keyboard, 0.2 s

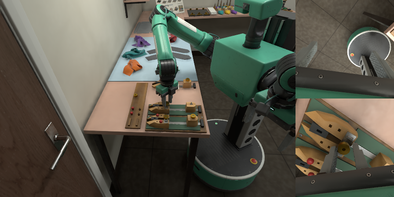R 62 603 705, 0 100 0, 80 -1 61, 32. L 325 433 345, 0 100 0, -37 0 93, 110. Base. Camera 1492, -4 63 78, 100 7 0

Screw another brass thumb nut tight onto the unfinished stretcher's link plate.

R> a2 r4 q21
